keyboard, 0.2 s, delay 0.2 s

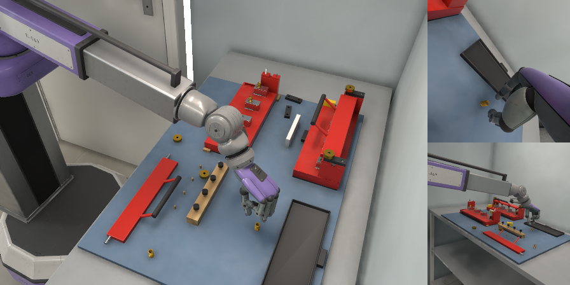R 101 754 545, -14 96 -25, 88 0 -47, 8, tips 15 29 122, 15 66 123, 6 36 87, -9 31 79, -18 32 71. Base. Camera 820, 0 69 72, 100 0 0

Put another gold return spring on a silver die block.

> x1
